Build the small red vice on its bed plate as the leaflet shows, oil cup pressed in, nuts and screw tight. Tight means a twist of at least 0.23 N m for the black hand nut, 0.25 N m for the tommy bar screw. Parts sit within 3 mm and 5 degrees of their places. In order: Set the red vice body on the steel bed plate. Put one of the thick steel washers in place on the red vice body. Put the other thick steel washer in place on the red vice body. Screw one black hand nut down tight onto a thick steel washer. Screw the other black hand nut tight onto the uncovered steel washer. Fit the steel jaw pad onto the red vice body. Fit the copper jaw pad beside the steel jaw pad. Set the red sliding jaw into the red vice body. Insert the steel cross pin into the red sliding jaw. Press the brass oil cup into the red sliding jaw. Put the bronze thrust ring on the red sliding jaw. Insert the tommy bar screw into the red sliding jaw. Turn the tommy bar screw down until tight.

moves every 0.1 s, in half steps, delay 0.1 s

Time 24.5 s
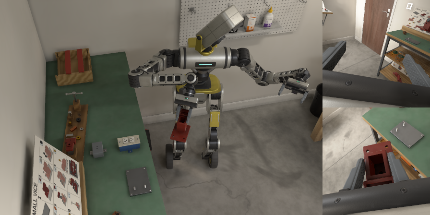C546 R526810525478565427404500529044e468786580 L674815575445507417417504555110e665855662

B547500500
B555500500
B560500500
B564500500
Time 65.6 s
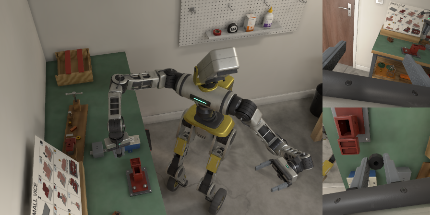C546 R452838493500600501409500459027e448784565 L611815451408507462463504593110e653855528

R558550426500492500500
R552566435498492500500
R539584451498494500500
R525592466
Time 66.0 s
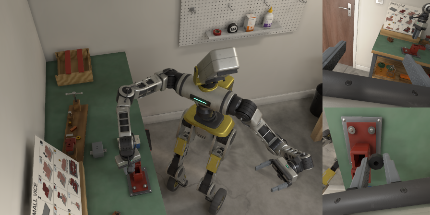C546 R464852479500600501411501454027e457791550 L611815451408507462463504593110e653855528

R514582482
R506562493
R500532498
R500510500
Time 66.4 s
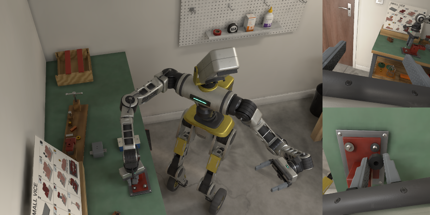C546 R465866476500600501411501453027e459798547 L611815451408507462463504593110e653855528

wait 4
R500498500
hold
hold
hold
R506502491500498502500
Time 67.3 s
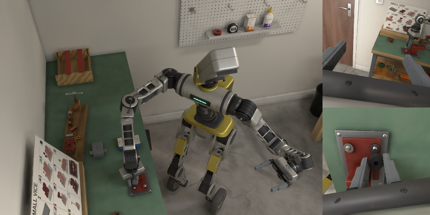C546 R465866476500600501411500453027e460798547 L611815451408507463463504593110e653856528

R510504482
R507508485
R503508495
R500508500
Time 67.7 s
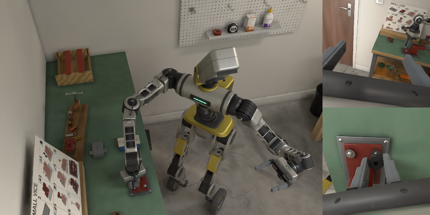C546 R467867474499600501412500453027e462799544 L611815451408507462463504593110e653856528

R500508500
R500508500
R500508502
R500506502
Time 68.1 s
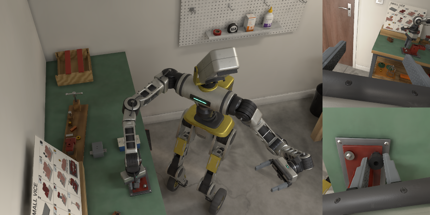C546 R467869473499600500412499453027e462800544 L611815451408507463463504593110e653855528

hold
R500504502
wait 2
R500504502500522500500
R500504502500548500500
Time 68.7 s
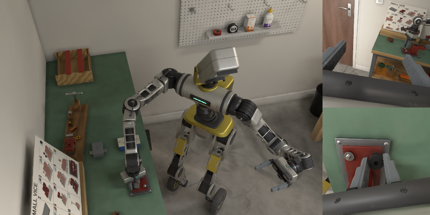C546 R467869473499600500412499453027e463800544 L611815451408507463463504593110e653855528

R500504502500574500500
R500504502500592500500
R500502502500602500500
R500502502500604500500
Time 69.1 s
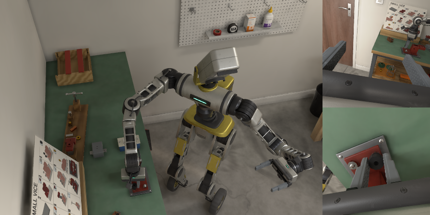C546 R467869473500600500401500511027e463800544 L611815451408507462463504593110e653856528

R499502504500604500500
R497502504500596502500e500490500 Le500500502
R497502504500562502500
hold
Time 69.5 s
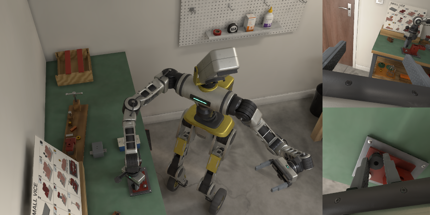C546 R467869473500600500428499570027e463799544 L611815451408507462463504593110e653855528

hold
hold
R499500504500502500510
R500498502500498498508
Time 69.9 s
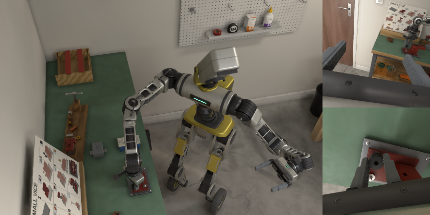C546 R467869473499600500436499577035e463799544 L611816451408507463463504593110e653855528

R500498500500476498500
R502498500500452500500
R502500500500424502500
R500500500500408500500
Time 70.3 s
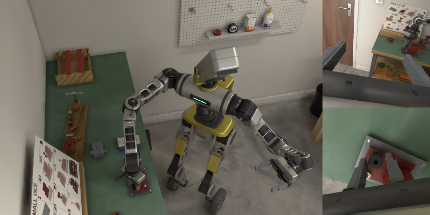C546 R467869474500600500413500550035e462799544 L611815451408507463463504593110e653855528

R500500500500438500500
R500500500500478500500
hold
hold
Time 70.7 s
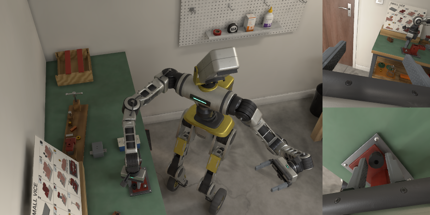C546 R467869474500600500403500524035e462799544 L611815451408507463463504593110e653855528

R501500504500500500496
R502500513
R498500520
R494500517
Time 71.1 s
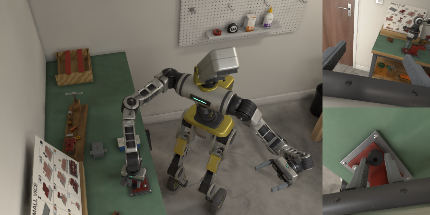C546 R467869476500600500403500524031e461799545 L611815451408507463463504593110e653855528

R487500483
R484500450
R493500456
R509500486
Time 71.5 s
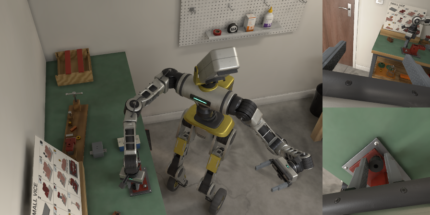C546 R466869470500600501403500524031e467801541 L611816451408507462463504593110e653855528

R519500526
R518500553
R507500546
R491500516
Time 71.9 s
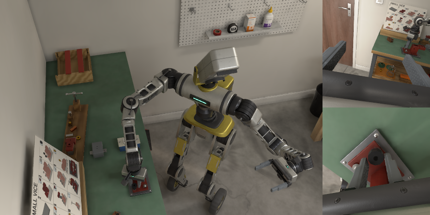C546 R468869477500600500403500524031e461799546 L611815451408507463463504593110e653855528

R479500471
R483502443
R493500454
R509500486
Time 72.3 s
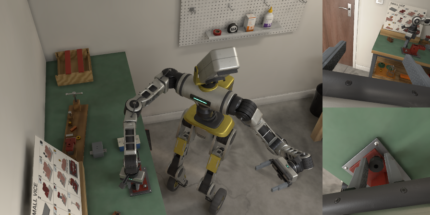C546 R466869470500600501403500524031e467801541 L611816451408507462463504593110e653855528

R519500526
R518500555
R509500547
R491500516
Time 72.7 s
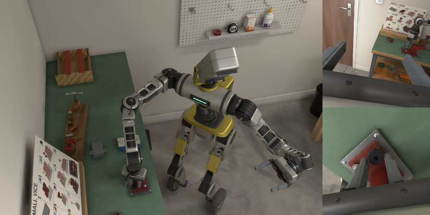C546 R468869478500600500403500524031e459799547 L611815451408507463463505593110e653855528

R477500473
R480502445
R493502454
R509502484
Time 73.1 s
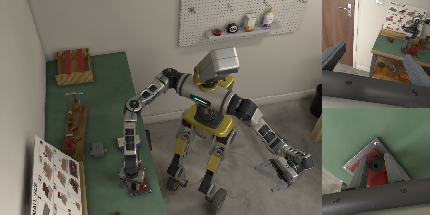C546 R466869470500600501403500524031e467801541 L611816451408507462463504593110e653855528

R519500526
R518498555e445472548
R507498546
R491500516
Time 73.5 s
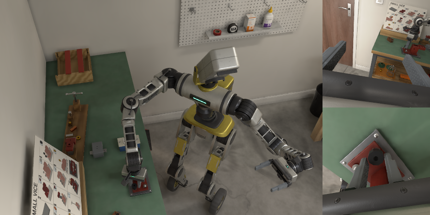C546 R468869477500600500403500524031e459798547 L611815451408507463463505593110e653855529

R479502473
R482500445
R493500454
R507500483
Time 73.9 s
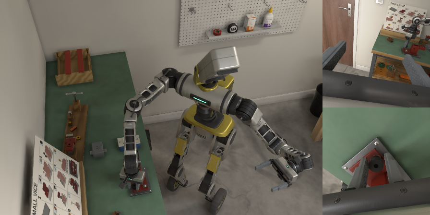C546 R466869470500600501403500524031e467801541 L611816451408507462463504593110e653855529

R519500526
R518500555
R507500548
R491500516
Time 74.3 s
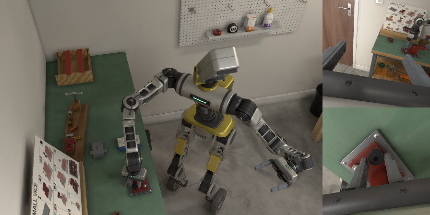C546 R468869478500600500403500524031e459798547 L611815451408507463463505593110e653855529

R479500471
R483500443
R493500456
R509500486
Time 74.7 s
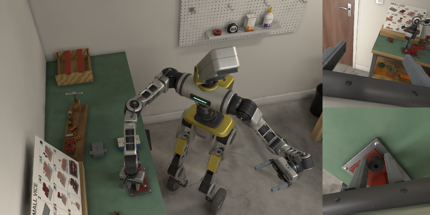C546 R466869470500600501403500524031e467801541 L611816451408507462463504593110e653855529

R519500526
R518500555
R507500546
R491500516
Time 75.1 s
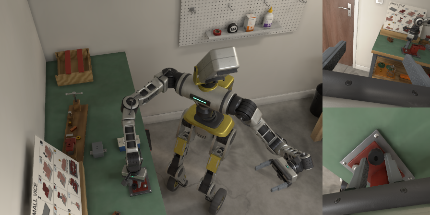C546 R468869478500600500403500524031e459798547 L611815451408507463463505593110e653855529

R479500471
R482502445
R493500456
R509500486
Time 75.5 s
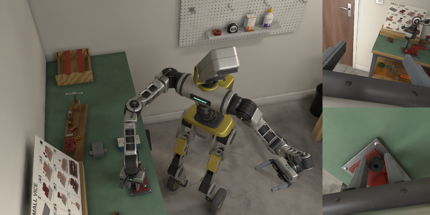C546 R466870470500600501403500524031e467801541 L611816451408507462463504593110e653855529

R519500526
R518500555
R507500546
R491500516
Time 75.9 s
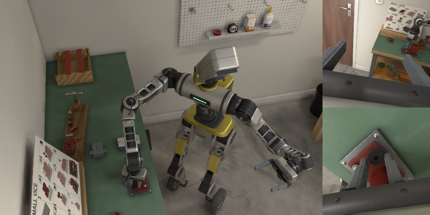C546 R468870478500600500403500524031e459799547 L611815451408507463463505593110e653855529

R479500471
R481500443
R493500454
R509500486
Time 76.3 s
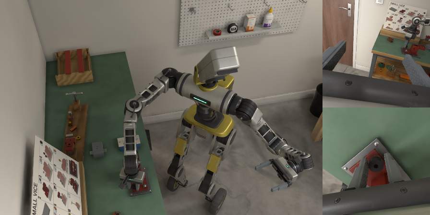C546 R466870470500600501403500524031e467801541 L611816451408507462463504593110e653855529

R519500526
R518500555
R507500546
R491500516
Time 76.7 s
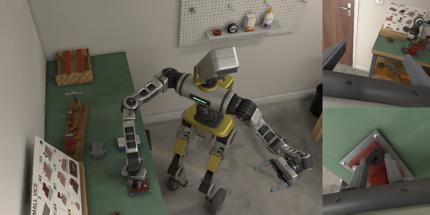C546 R468870478500600500403500524031e459799547 L611815451408507463463505593110e653855529

R479500473
R482500445
R493500454
R509502484
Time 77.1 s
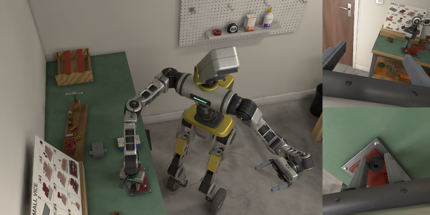C546 R466870471500600501403500524031e464801542 L611815451408507462463504593110e653855529

R519500526
R518498555e446472546 Le500502500
R507500546
R491500516
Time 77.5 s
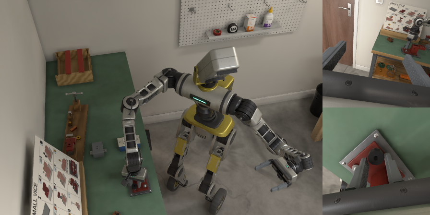C546 R468870477500600500403500524031e461799545 L611815451408507463463504593110e653855529

R477500471
R482500447
R491500472
R504500509
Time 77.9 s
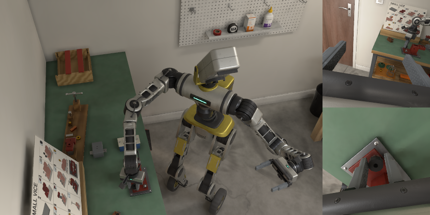C546 R466870471500600501403500524031e464800542 L611816451408507462463504593110e653855529

R509500518
R505500507
hold
hold
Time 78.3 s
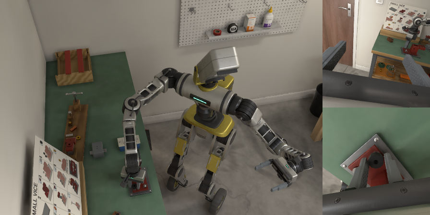C546 R467870474500600500403500524031e463799544 L611815451408507463463504593110e653855529

R500500500500500500469
hold
hold
hold
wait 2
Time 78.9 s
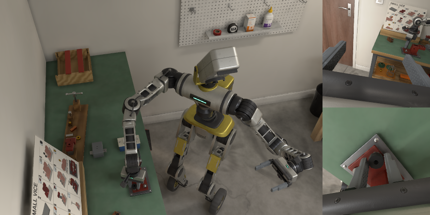C546 R467870474500600500403500524026e463800544 L611815451408507463463504593110e653855529

hold
hold
R500500500500506500500
R500500500500538500500
R500500500500572500500
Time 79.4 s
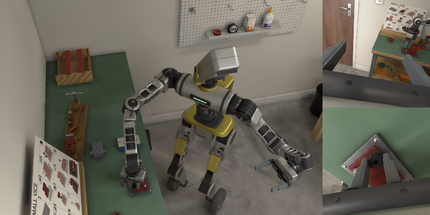C546 R467870474500600500406500535026e463799544 L611815451408507462463504593110e653855529

R500500500500586500500
R498500500500582500500
R498500500500554500500
hold
